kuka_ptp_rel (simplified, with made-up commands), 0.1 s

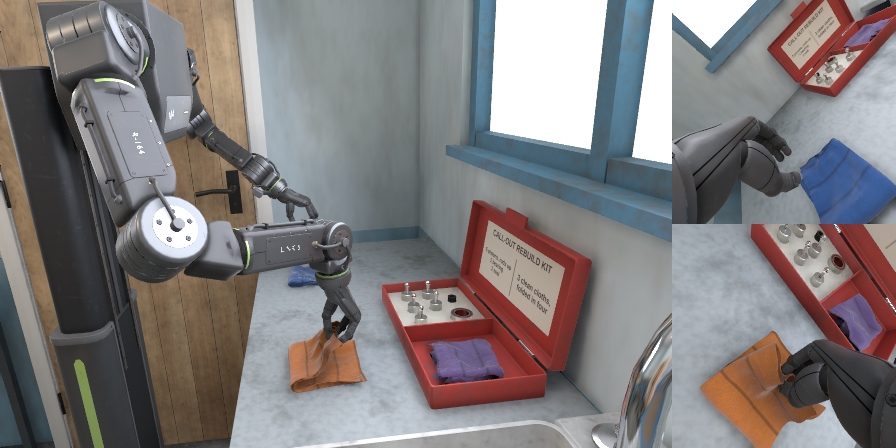R joints 16 32 -47 92 31 -75 31, 381 -172 65, -51 -9 -85, 84 15 -52, 0, tips 11 44 100, 20 47 105, 3 49 106, -10 42 102, -23 43 92. L joints -23 65 -26 121 -6 -34 65, 354 288 151, 14 -3 -99, -98 17 -14, 23, tips 13 -22 104, 17 -57 105, 3 -57 105, -11 -57 102, -23 -58 92. Torso joints 936. Base. Camera 348 -926 514, 8 96 -28, 99 -9 -5

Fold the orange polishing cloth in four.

R: PTP_REL {A1 1.42, A2 -0.48, A3 -1.27, A4 -1.95, A5 0.91, A6 0.30, A7 -0.48}
L: PTP_REL {A1 -0.03, A2 0.04, A3 0.03, A4 0.06, A5 0.00, A6 -0.03, A7 0.02}
